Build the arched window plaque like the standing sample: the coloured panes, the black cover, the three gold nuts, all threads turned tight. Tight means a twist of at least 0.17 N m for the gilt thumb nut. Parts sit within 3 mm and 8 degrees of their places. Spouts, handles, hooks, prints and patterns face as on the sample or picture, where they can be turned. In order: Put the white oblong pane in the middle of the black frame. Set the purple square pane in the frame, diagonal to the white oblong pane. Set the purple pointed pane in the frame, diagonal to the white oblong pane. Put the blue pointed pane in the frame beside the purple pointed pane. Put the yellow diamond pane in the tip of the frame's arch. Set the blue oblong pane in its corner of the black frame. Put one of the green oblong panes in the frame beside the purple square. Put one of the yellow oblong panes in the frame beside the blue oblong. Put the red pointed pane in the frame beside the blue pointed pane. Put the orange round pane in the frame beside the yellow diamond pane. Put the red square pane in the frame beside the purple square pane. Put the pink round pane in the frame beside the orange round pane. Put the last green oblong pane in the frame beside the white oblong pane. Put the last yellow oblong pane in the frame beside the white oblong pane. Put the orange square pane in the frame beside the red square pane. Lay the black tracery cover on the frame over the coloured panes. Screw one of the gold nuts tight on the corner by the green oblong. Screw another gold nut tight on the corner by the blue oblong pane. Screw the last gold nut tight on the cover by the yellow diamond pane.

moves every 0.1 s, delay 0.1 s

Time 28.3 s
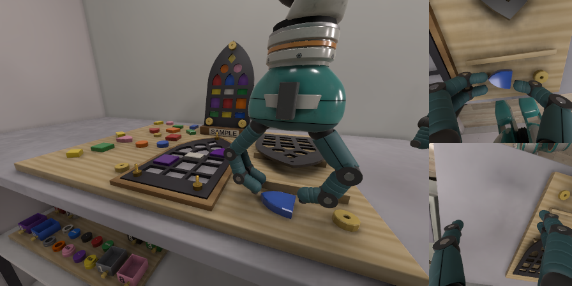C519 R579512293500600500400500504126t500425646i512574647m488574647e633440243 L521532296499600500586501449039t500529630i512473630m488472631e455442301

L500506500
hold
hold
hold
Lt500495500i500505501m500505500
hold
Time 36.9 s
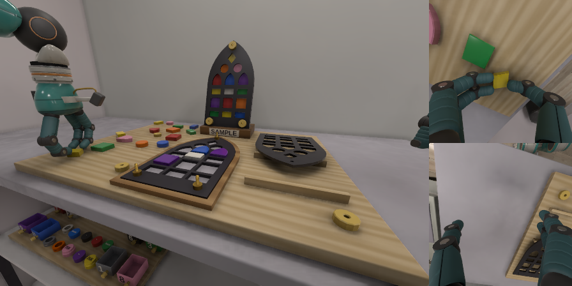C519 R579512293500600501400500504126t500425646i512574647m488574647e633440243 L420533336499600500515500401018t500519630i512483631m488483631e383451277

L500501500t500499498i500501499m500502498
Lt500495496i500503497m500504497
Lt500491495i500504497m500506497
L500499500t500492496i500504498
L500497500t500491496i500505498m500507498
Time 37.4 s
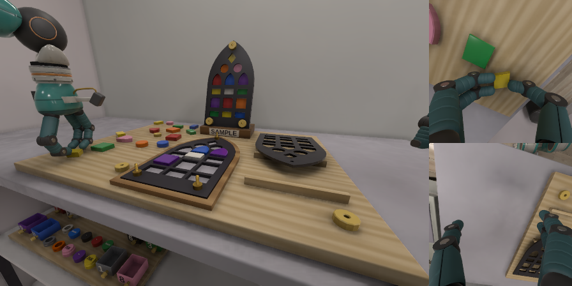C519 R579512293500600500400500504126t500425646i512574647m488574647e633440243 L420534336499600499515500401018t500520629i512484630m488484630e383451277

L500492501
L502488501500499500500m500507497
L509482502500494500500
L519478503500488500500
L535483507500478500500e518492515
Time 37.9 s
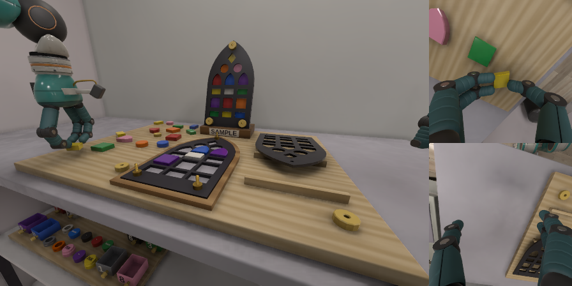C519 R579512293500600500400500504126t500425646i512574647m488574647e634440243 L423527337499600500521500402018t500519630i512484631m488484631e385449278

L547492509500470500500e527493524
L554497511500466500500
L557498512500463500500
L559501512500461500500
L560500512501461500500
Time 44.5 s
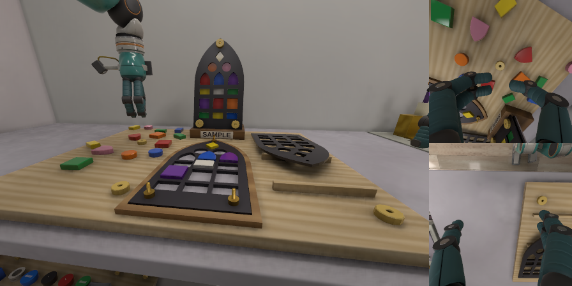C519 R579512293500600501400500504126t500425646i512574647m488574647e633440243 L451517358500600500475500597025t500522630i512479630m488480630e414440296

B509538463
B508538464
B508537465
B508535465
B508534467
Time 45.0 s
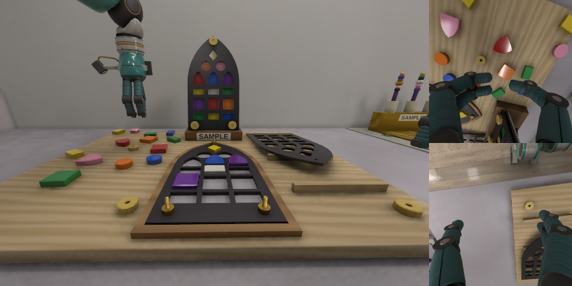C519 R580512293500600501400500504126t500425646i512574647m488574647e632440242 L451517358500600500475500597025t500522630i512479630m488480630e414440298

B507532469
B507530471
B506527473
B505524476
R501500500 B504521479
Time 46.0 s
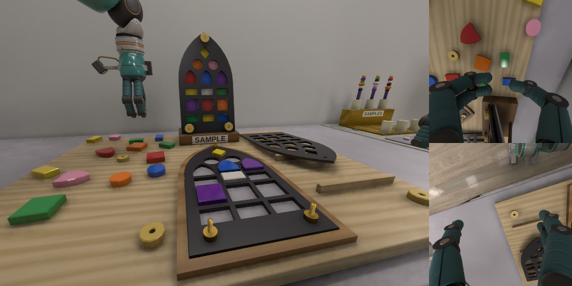C519 R580512293500600501400500504126t500425646i512574647m488574647e634440243 L451517358500600500475500597025t500522630i512479630m488480630e415440296

hold
hold
hold
hold
hold
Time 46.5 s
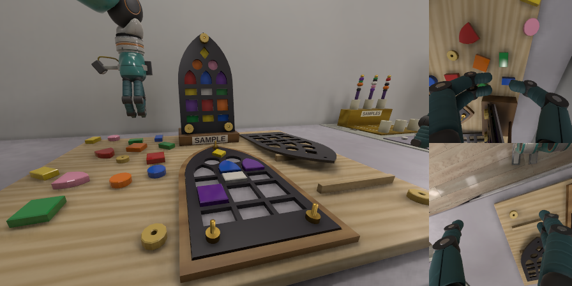C519 R580512293500600500400500504126t500425646i512574647m488574647e633440243 L451517358500600500475500597025t500522630i512479630m488480630e414440296

L503506503t500501500i500498500m500498500
L508513508t500507500i500493500m500493500
L515523514500501500500
L519529518
L515527514
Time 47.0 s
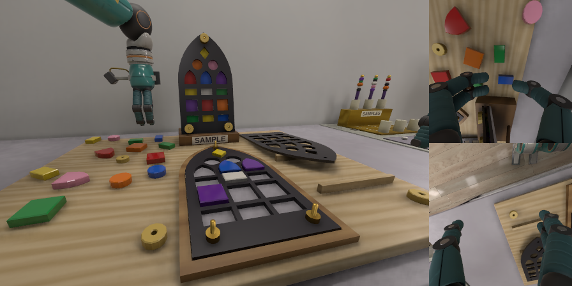C519 R580512293500600500400500504126t500425646i512574647m488574647e633439243 L457527364500600500476500597038t500528630i512473630m488473631e422447301

L509518508
L503508503
L501502501
hold
hold
L500504500500501500500
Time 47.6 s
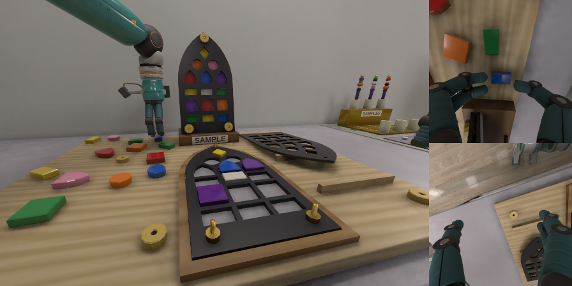C519 R580512293500600501400500504126t500425646i512574647m488574647e634440243 L459530366500600500475500597039t500529630i512473630m488473631e426451302

L500507500
L501508500
L500506500
hold
hold
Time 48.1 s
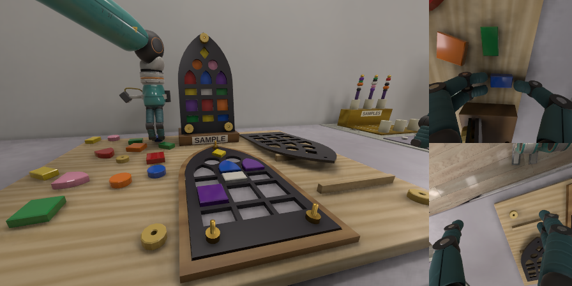C519 R580512293500600500400500504126t500425646i512574647m488574647e634440243 L459533366500600500476500597039t500529630i512473630m488473631e426453303

L500500500
hold
Lt500494500i500504500m500504500
Lt500493500i500505500m500505500
Lm500505500
Li500505500m500505500
L500501500t500503499i500501500m500501500
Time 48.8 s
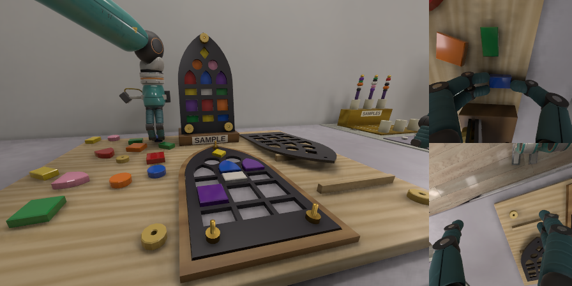C519 R580512293500600501400500504126t500425646i512574647m488574647e634440243 L459533366500600500476500597029t500523630i512477630m488477631e426453303

Lt500500498i500502499m500502499
Lt500499498i500501499
L500499500t500496499i500502499m500502499
L500497500i500502500m500502500
L500492500
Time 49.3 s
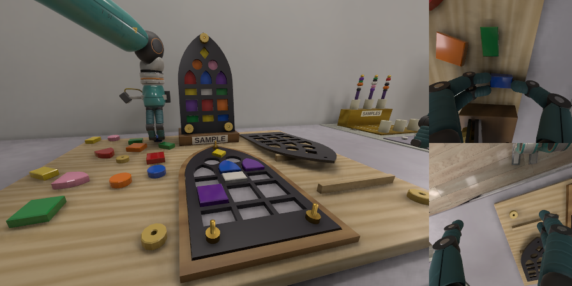C519 R580512293500600500400500504126t500425646i512574647m488574647e634440243 L459533366500600500476500597029t500524629i512478630m488478630e426453303

L500488498500501500500t500496499i500503499m500503499
L501481490500506500500i500504499m500505499
L503478479500513500500t500495498i500505498m500505498
L507482463500522500500t500494498
L512490449500530500500t500493497i500505498m500506498
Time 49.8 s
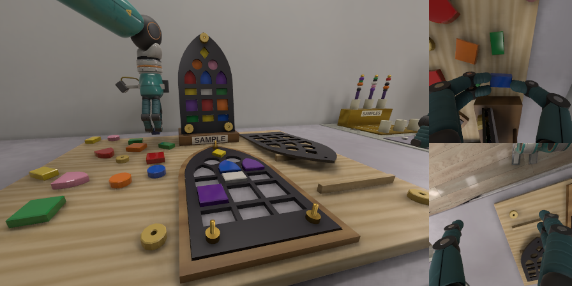C519 R580512293500600500400500504126t500425646i512574647m488574647e634440243 L460524356500600500495500600028t500524630i512478630m488478631e419444299

L517496440499535500500i500506498e480478485
L522499438499537500500t500492497e488481488
L528500439499538500500t500492496i500507497m500507497e495488493
L533501441499538500500
L539499446499538500500
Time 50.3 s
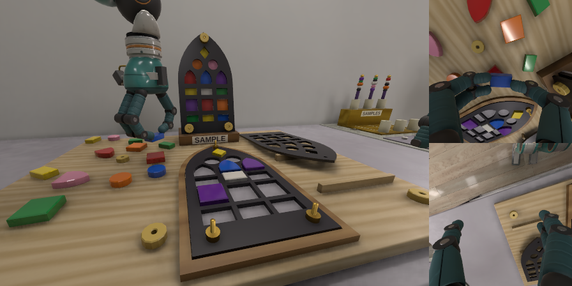C519 R580511294500600500400500504126t500425646i512574647m488574647e634440243 L474523325500600501560500580028t500524630i512478631m488478631e413435294

L544500449499538500500
L549500454499536500500
L553500458499533500500e546497511
L556500464499526500500e552497509
L558501469499517499500
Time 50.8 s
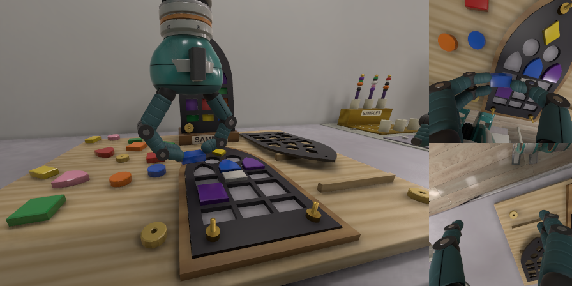C519 R580512293500600501400500504126t500425646i512574647m488574647e633439243 L498523303499600500595501533028t500524630i512478631m488478631e435434299

L553504475499508499500
L544506482
L530511490
L516515495
L505514498
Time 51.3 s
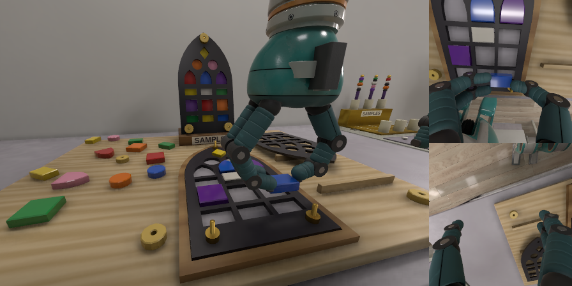C519 R580512293500600500400500504126t500425646i512574647m488574647e633440243 L521527293499600500598501522028t500524630i512478631m488478631e455439300

L501510500
hold
hold
hold
L500501500
L501502500
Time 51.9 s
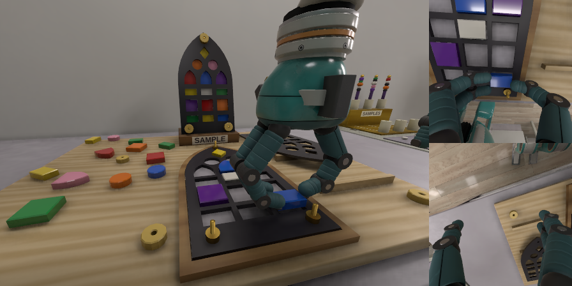C519 R580512293500600501400500504126t500425646i512574647m488574647e634440243 L522530293500600500598500522028t500524630i512478631m488478631e456440301

L501504500
L501505500
L500504500
hold
L500500500501499500500
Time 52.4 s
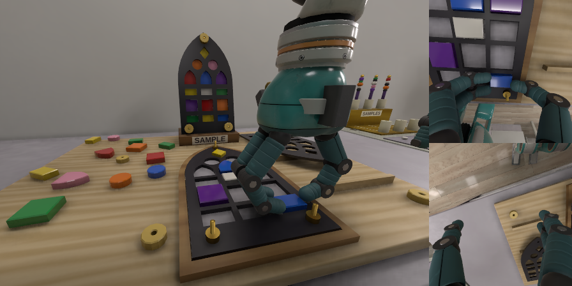C519 R580512293500600500400500504126t500425646i512574647m488574647e634440243 L523532293500600500598500522028t500524630i512478631m488478631e456441301

hold
L500500500500500500500
hold
hold
Lt500493497i500505498m500506497
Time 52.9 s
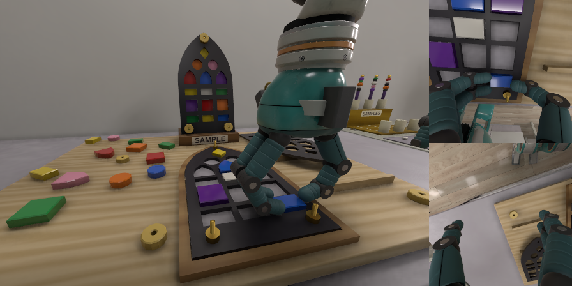C519 R580512293500600500400500504126t500425646i512574647m488574647e634440243 L523532293500600500597500523028t500524630i512478631m488478631e457441301

Lt500498499i500502499m500502499
Lt500501500i500499500m500499500
L500499500t500502500i500498500m500498500
L500495500t500504500i500496500m500496500
L500489500t500505500i500495500m500494500
L497483502
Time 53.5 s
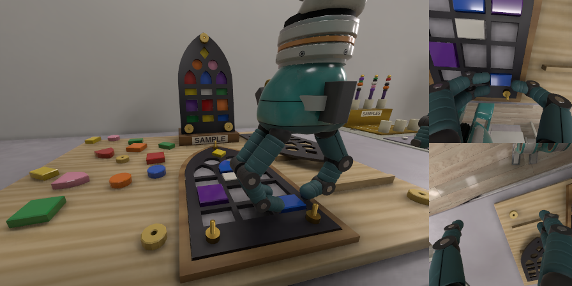C519 R580512293500600500400500504126t500425646i512574647m488574647e634440243 L523530293500600500597500523035t500527630i512475631m488475631e456440301

L492479507e488487497
L482484516m500499500e480488498
L472492524500499500500i500499500
L463497533
L457500538500499500500t500499500
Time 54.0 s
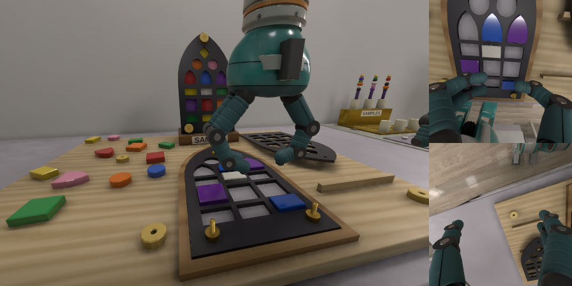C519 R580512293500600501400500504126t500425646i512574647m488574647e634440243 L508523305500600500597500524040t500529630i512472631m488472631e442436300

L454501540
L454500540500498501500
L455500540
L455500540500499500500e468503493
L454500539500499500500
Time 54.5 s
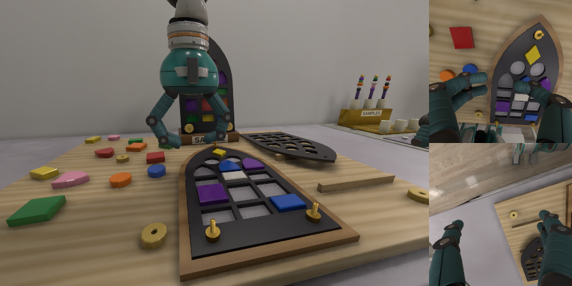C519 R580512293500600501400500504126t500425646i512574647m488574647e634440243 L483523326500600499597500526039t500529630i512472631m488472631e421439298

L454500539
L454501540501498501500
L455500540
L455502540500499500500
L456506539500499500500
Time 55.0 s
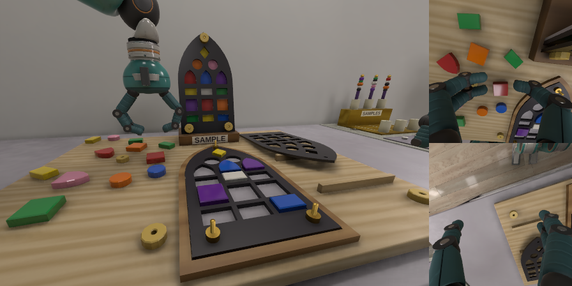C519 R580512293500600501400500504126t500425646i512574647m488574647e634440243 L460523345500600499596500528039t500529630i512472631m488472631e410444295

L460511534
L467515528501499500500
L479514518
L489509510
L497504504e503499501
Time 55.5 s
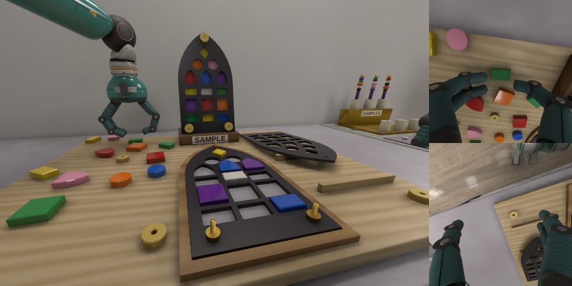C519 R580512293500600500400500504126t500425646i512574647m488574647e634440243 L445530358500600500596500529039t500529630i512472631m488472631e408451296

hold
hold
hold
L500504500500499501500
L500508500
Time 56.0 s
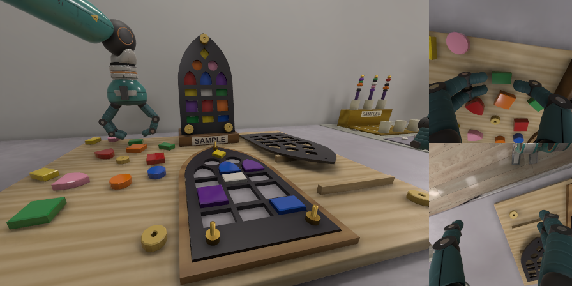C519 R580512293500600500400500504126t500425646i512574647m488574647e633440243 L445531358499600500595501530039t500529630i512472631m488472631e409451297

L500509500
L500507500
hold
hold
hold
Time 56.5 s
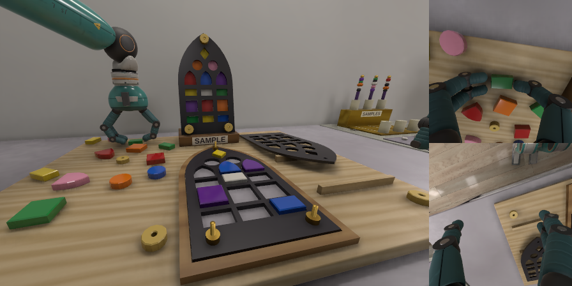C519 R580512293500600501400500504126t500425646i512574647m488574647e633440243 L445534358499600500595501530039t500528630i512472631m488472631e409453297

Lt500495500i500505500m500505500
hold
Li500505500m500505500
Lt500498500i500505500m500505500
Lt500503500i500505500m500502500
Lt500500499i500501499m500502499
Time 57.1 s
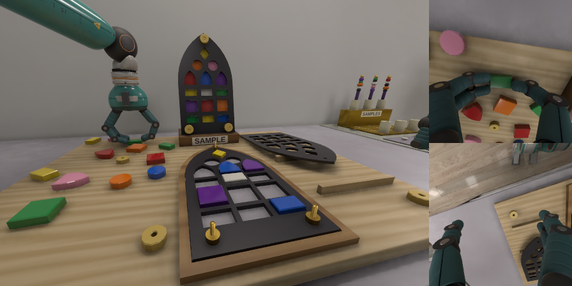C519 R580512293500600501400500504126t500425646i512574647m488574647e633440243 L445534358499600500595501530030t500525630i512478631m488478631e409453297

Lt500498498i500500499
Lt500495498i500501499m500503499
L500500500t500496499i500502500
L500499500m500504499
L500495500t500496499i500503500
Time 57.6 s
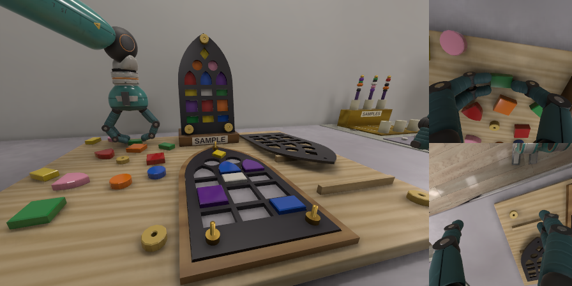C519 R580512293500600500400500504126t500425646i512574647m488574647e633440243 L445534358499600500595501530029t500525629i512479630m488478631e409453297

L500490500t500495498i500504499m500505498
L504484496t500494498i500505498m500506498
L510479488500501500500
L519479476t500493497i500506498
L529486464500501500500i500505498
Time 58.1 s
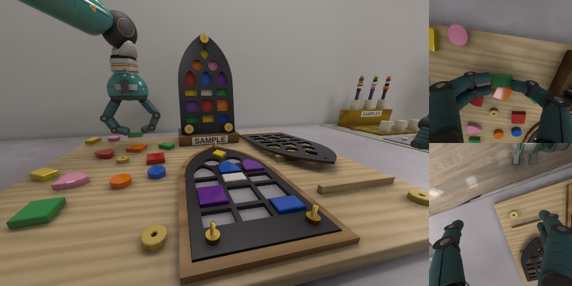C519 R580512293500600500400500504126t500425646i512574647m488574647e633440243 L451525350499600500596501529028t500525630i512479631m488479631e408447295

L536493454500502500500
Re500501500 L540498449e503485497
L541500447499501500500e507487499
L542500447499502500500e512489502
L542500447499502499500e517489504
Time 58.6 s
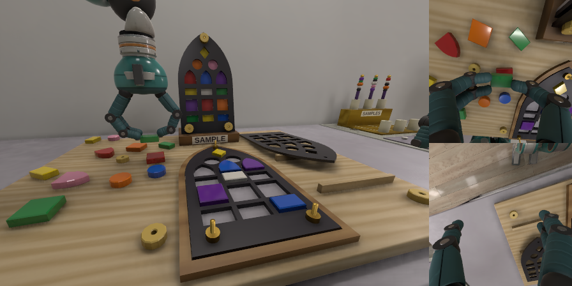C519 R580512293500600500400500504126t500425646i512574647m488574647e634440243 L473523323499600500597501526028t500525630i512479631m488479631e410439294

L542499447499502499500t500492496i500506497m500507497
L542501446t500493497i500505498m500506498
L541501447499501500500
L539501451500502500500
L534504457e538494506
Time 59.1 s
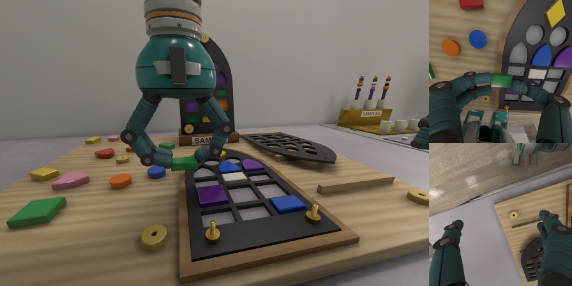C519 R580512293500600500400500504126t500425646i512574647m488574647e633439243 L494524298499600501597501523028t500525630i512479631m488479631e427435298

L524509468499501499500e531498504
L514514481
L507514492
L502512498
L500507500
